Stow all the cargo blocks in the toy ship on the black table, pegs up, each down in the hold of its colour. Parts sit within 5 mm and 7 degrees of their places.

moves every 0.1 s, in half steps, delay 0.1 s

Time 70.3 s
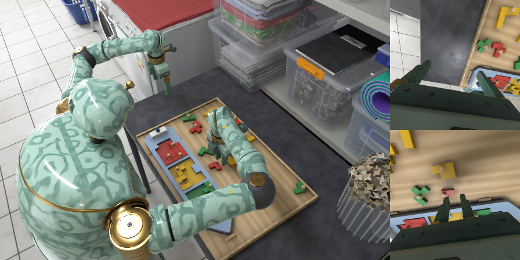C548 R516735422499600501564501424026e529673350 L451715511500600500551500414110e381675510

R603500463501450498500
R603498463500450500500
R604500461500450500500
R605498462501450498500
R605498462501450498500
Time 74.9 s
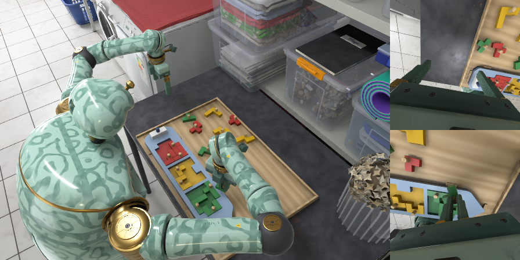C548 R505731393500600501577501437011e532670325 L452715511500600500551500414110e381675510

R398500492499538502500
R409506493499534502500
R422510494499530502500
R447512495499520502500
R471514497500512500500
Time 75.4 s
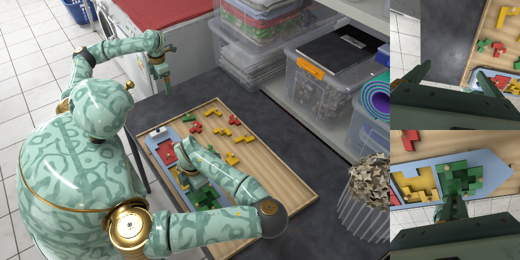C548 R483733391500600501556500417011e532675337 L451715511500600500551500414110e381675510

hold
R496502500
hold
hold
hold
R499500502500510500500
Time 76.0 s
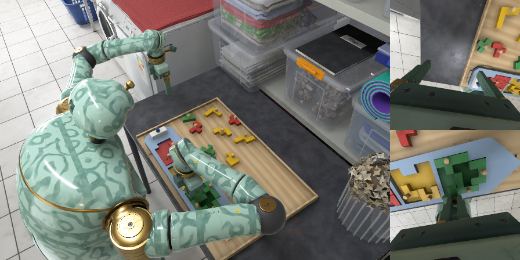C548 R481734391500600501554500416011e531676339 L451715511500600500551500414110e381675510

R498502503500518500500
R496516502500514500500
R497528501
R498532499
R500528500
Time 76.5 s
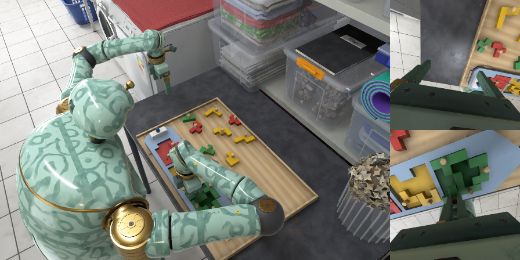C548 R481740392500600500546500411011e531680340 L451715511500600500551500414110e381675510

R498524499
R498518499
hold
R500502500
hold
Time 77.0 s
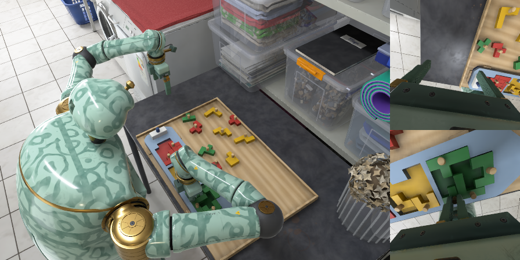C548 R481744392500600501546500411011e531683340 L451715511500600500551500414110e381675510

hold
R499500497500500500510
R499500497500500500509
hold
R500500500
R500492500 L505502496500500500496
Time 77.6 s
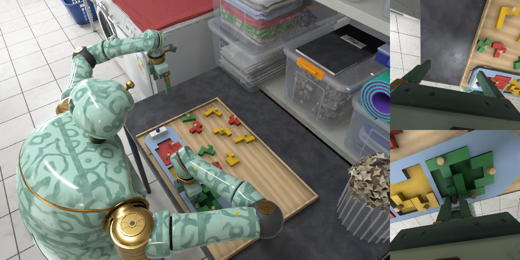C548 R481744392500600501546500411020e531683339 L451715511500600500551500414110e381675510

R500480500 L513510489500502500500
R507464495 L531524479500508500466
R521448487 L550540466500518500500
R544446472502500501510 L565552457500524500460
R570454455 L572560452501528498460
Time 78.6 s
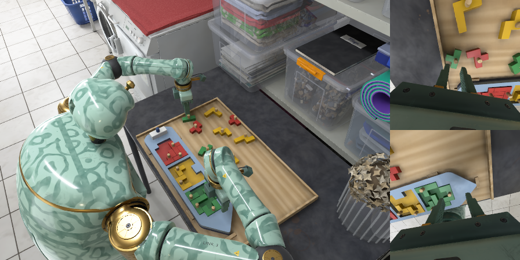C548 R511725373499600501546501411050e527670302 L477739494500600500520500402026e407687508

R594474441
R594474441 L500500500
R594474441
R590476444
R580478449
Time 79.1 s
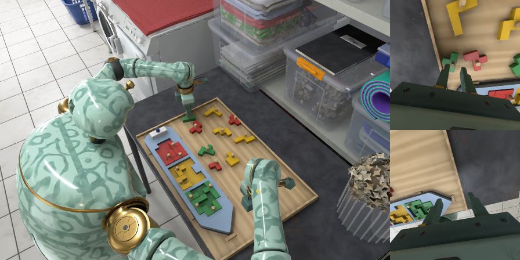C548 R536718357499600501546501411060e519668287 L478740493500600500519500402026e407688508

R563482460
R541490473
R524494486
hold
hold
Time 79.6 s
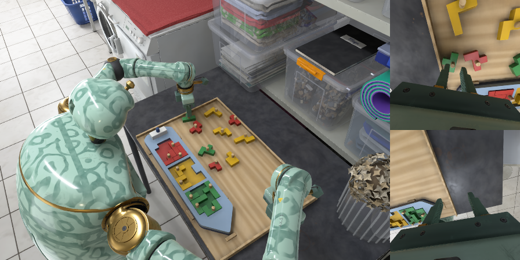C548 R546715351499600501546501411060e518667284 L478740493500600500519500402026e407688508

hold
hold
L497508505
L495518509
L494524506
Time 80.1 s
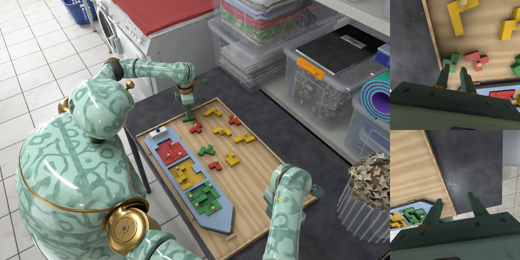C548 R546715351500600500546500411060e518667285 L478742494500600500519500402026e406689508

L499522502
L500518500
L498514499500502500474
L498506499
L498500499500500500500
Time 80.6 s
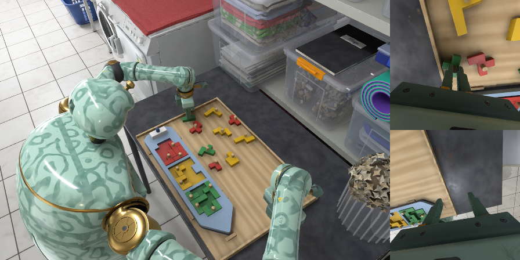C548 R546715351500600500546500411060e518667285 L477746495500600500518500402010e406691508

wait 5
L500498500
L500484500
L499464497
R499498497 L499438486500506500500
L502424469500518500500
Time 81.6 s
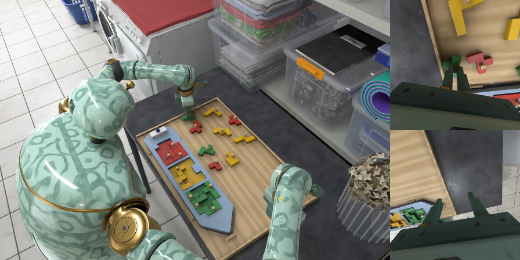C548 R546715351500600500546500411060e518667284 L477741494500600500518500402010e407688508

L506440439500544500500
L507470412500570500500
L508488403500582500500
L507496400500586500500
L507498400500586500500e560522477
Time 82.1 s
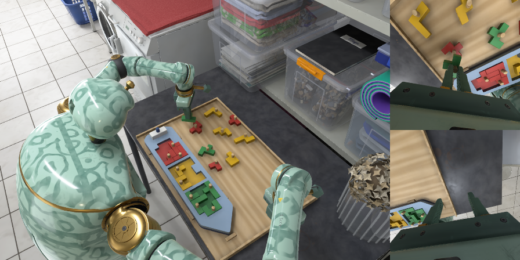C548 R546715351500600500546500411060e518667284 L479730474500600500463500407010e417686506

L509498401500586500500e563524472
L509500401500586500500e564522465
L508500403500586500500e564520461
L508500403500586500500e567522456
L509500401498586499500e567522449
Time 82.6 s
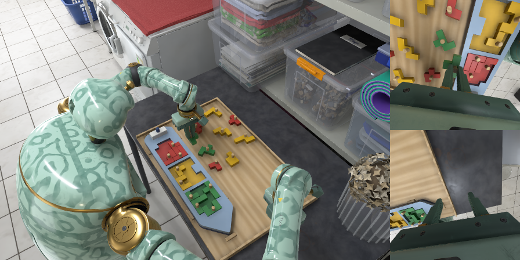C548 R546715351500600500546500411060e518667284 L482731447500600501406500466010e435692496

L510498404498584499500e565522443
L508498403500586500500e563524435
L509500401500586500500
L509500401498586499500e557510429
L509502406498584499500
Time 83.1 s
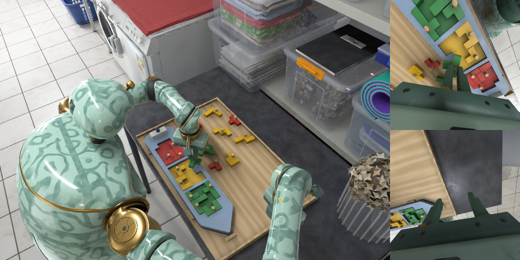C548 R546715351500600500546500411060e518668284 L485731419499600500411499546010e453696477

L508506414499576497500e540510431
L505512436499558497500e526514448
L502514464498536499500
L502510485498518499500
hold
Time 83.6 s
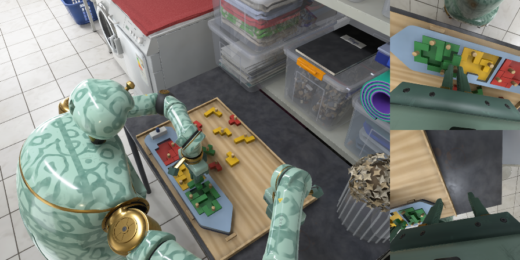C548 R546715351500600500546500411060e518668284 L487734402500600500448500586010e459700465

L498500499
hold
hold
hold
L503500499500498500500
L508502498
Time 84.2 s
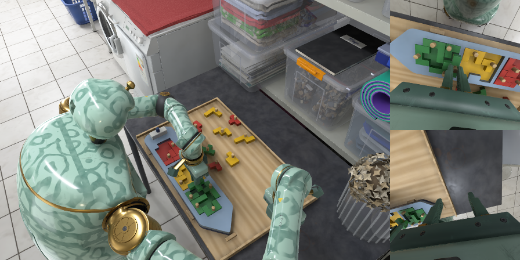C548 R546715351500600500546500411060e518668284 L487734402500600500449500586010e459700465

L505514499500498500500
L501528498
L498532499
L498530499
L500522500
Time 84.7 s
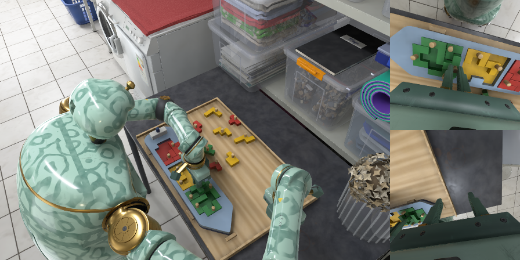C548 R546715351500600500546500411060e518668284 L488740402500600500448500585010e457706464

L500516500
L498510499
hold
hold
L500500500500500500510
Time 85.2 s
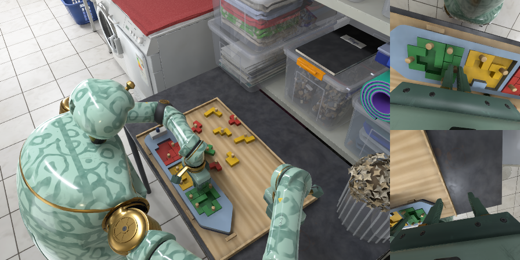C548 R546715351500600500546500411060e518668284 L488743402500600500448500585010e456708463

L500500500500500500509
L498500499
hold
hold
hold
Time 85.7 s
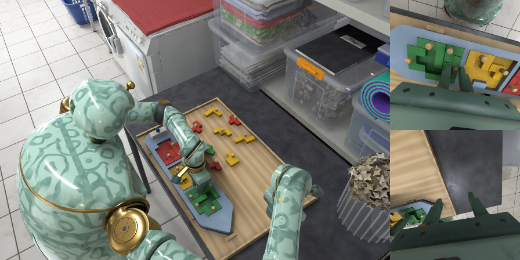C548 R546715351500600500546500411060e518668284 L488743402500600500448500585019e456708463

L499496502
L499488502
L499478502
L502464513500498500500e505474512
L505458531500490500507
L512470563500470500500
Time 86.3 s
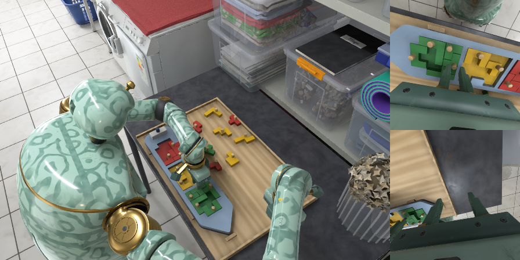C548 R546715351500600500546501411060e518667284 L488737404500600500446500584020e457702467

L517486593500450500500
L521496607499440502500
L523500608499436502500e455492562
L521502607502438501500e455496553
L520508604502438501500
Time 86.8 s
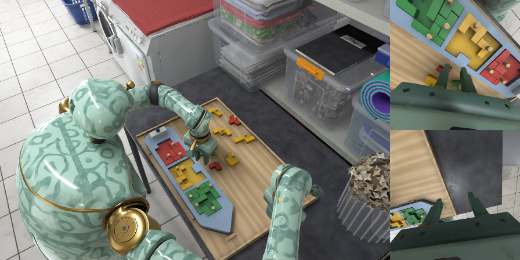C548 R546715351500600500546501411060e518667284 L494735430500600499412500548026e446698484

L518522584500446500500
L512534563501458498500
L507532536503470499500
L502524513500482500500
L499514502500492500500
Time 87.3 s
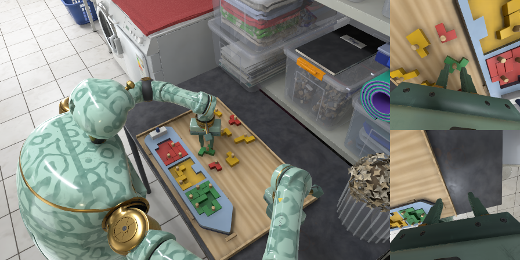C548 R546715351500600500546500411060e518667284 L497741448500600500400500509026e439702489

hold
hold
hold
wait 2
L498496499
hold
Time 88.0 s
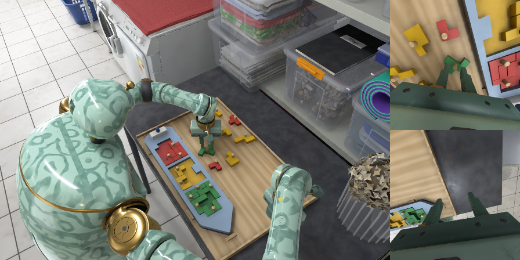C548 R546715351500600500546500411060e518667284 L497743448500600500400500507026e439702489

hold
hold
L501510498
L503520499500502500500
L502520501
L500514500500500500474
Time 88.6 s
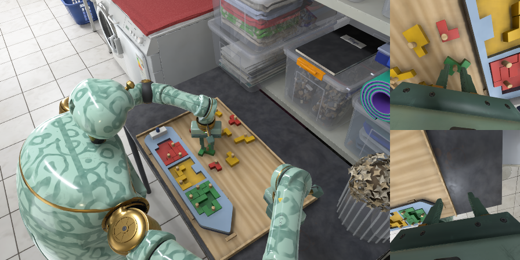C548 R546715351500600500546500411060e518667284 L497745448500600500400500508026e439704488

L498506499501500498500
L498502499
hold
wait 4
L498498499
L498486499
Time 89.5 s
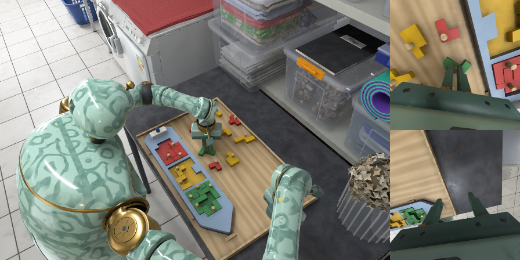C548 R546715351500600500546500411060e518667284 L498747448500600500400500508011e439705488

L498468499500502500500e507482504
L499440490500510500500e516462505
L498424476500522500500e526446499
L497438450500548500500e533462482
L496468428500574500500e540492463
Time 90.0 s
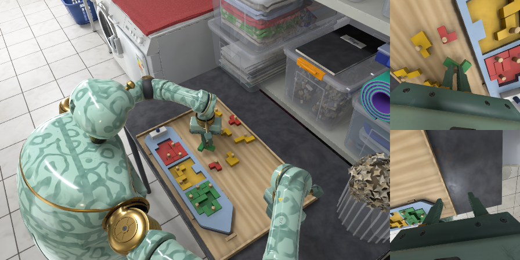C548 R546715351500600500546500411060e518667284 L497733444501600500402501521011e444695487

L497488417500584500500e542510452
L496496415500586500500e541508450
L495498416500586500500e538506450
L495498416500586500500e536502449
L495498416498586499500e536502447
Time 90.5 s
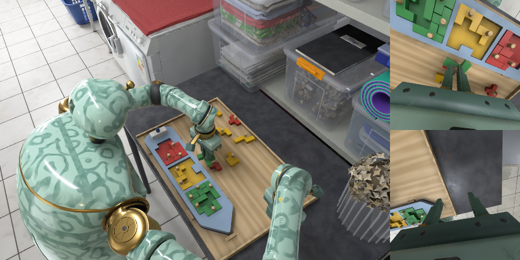C548 R546715351500600500546500411060e518667284 L497731421500600500448500585011e455697474

L494498418498586499500e531498446
L494500418498586499500e531504439
L495500416499586497500e528504435
L498506420499580497500e525506438
L497508429498574499500e520504442
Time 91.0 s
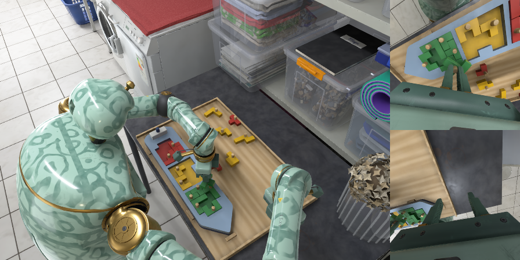C548 R546715351500600500546500411060e518668284 L496731398500600500526499596011e463697457

L497512450500556500500e511504460
L497512473498536499500e505504480
L497508489498516499500e499504495
L499502497e499500497
L500500500500500500500
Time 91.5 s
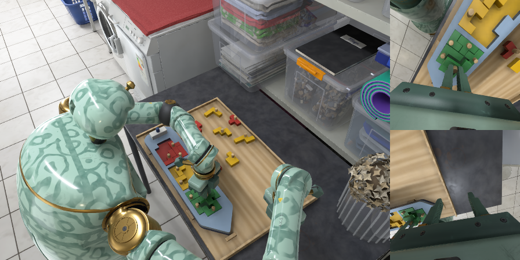C548 R546715351500600500546500411060e518667284 L495734389500600500560500580011e464698451

hold
hold
hold
L499512502
L501528503
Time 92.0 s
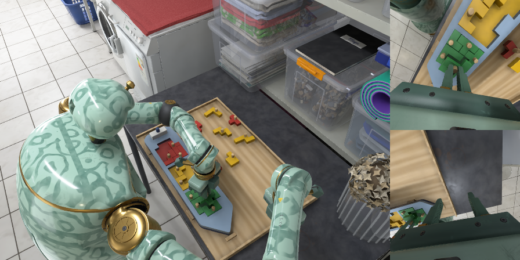C548 R546715351500600500546500411060e518667284 L495734389500600500560500580011e464699451

L502532501
L500528500
L498524499
L498518499
L498510499
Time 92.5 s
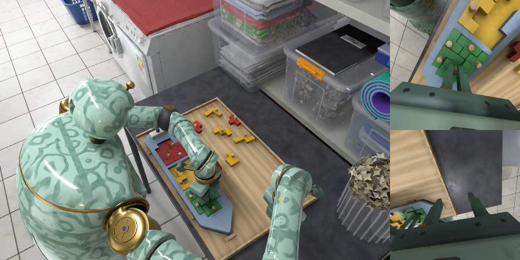C548 R546715351500600500546500411060e518667284 L496743389500600500560500580011e462705450

hold
hold
L497500501500500500510
L497500501500500500509
L500500500
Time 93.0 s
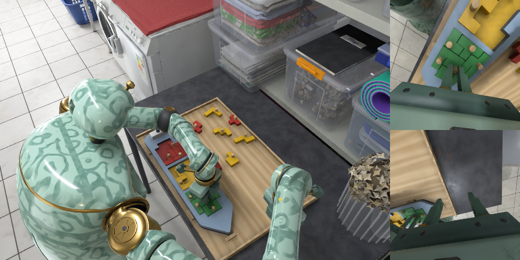C548 R546715351500600500546500411060e518667284 L495743389500600500560500580021e462705451

hold
L498490499
L498476499
L500464516500498500500
L504460544500496500500
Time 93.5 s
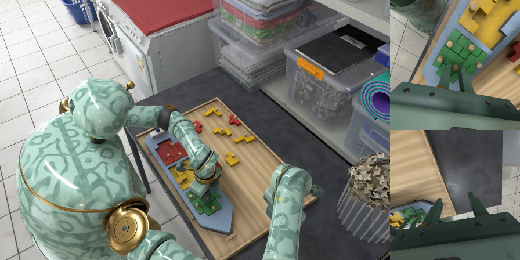C548 R546715351500600500546501411060e518667284 L496739390500600500560500580020e463701452

L508468574500488500506
L509484596500476500500e477490572
L510494606500466500500e466498575
L511500608499462502500e462496573
L511498608500462500500e461494567
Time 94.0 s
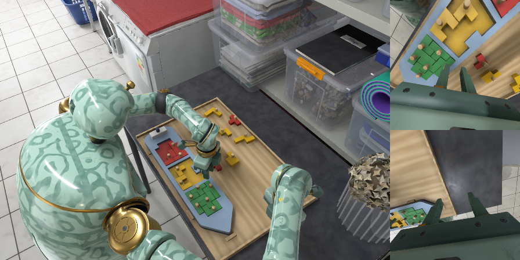C548 R546715351500600500546501411060e518667284 L499734415500600499539500592026e456698471

L511500608502462501500e459494562
L512500607502462501500e460494553
L514500608502460501500
L512500607500462500500
L512498607500462500500
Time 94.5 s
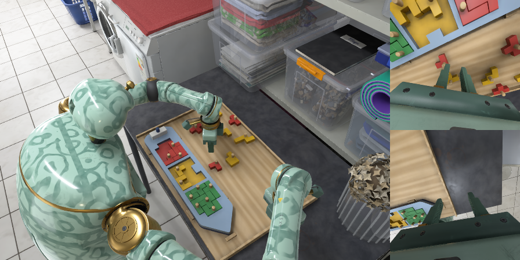C548 R546715351500600500546501411060e518667284 L502734445500600499503501600026e445697486

L512498607502462501500
L512498607503462499500
L511500608501462498500
L510500606500462500500
L512500607500462500500
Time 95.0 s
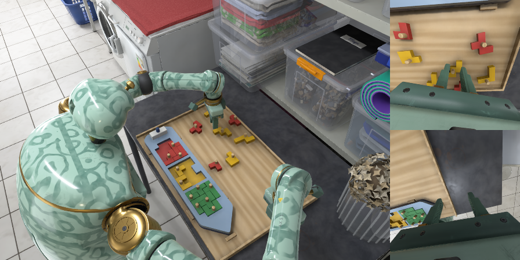C548 R546715351500600500546500411060e518667284 L505735475500600499467501594026e437694494

L514500608503462499500
L512508602503464499500
L511522592501466498500
L510532571501470498500
L507532536503480499500
